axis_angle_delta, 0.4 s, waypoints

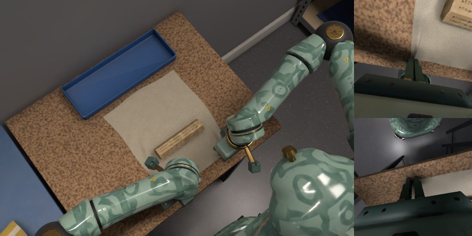R 363 -89 13, 0 0 -100, -2 100 0, 8. L 354 104 13, 1 0 -100, 2 -100 0, 2. Base. Camera 232 274 1138, 24 -25 -94, -59 -81 6

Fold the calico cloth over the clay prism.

right position: 1.8 0.0 3.7; rotation: -0.03 1.00 0.01 3.3; gripper: 0.9
left position: 1.7 -0.1 3.7; rotation: -0.07 1.00 -0.01 3.3; gripper: 0.2
base: 0.0 0.0 0.0
